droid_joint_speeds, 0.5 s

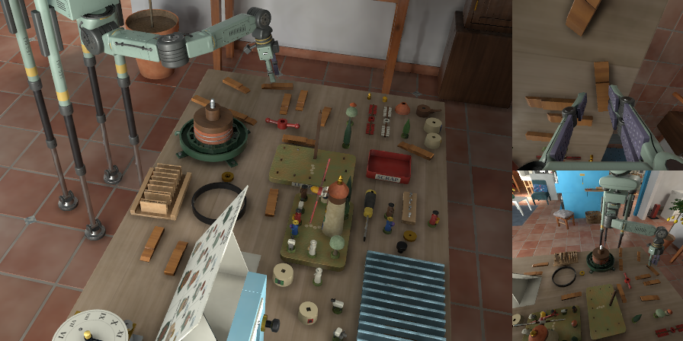R joints -2 100 -90 85 -90 80 -130, 675 449 68, 17 17 -97, -62 79 3, 36. Torso joints 612. Base. Camera 1916 -997 1251, -50 55 -66, 73 69 2

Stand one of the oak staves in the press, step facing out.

[-0.04, -0.05, -0.06, 0.00, -0.06, -0.06, -0.08, 0.70, 0.000, 0.000, 0.000, 0.000]
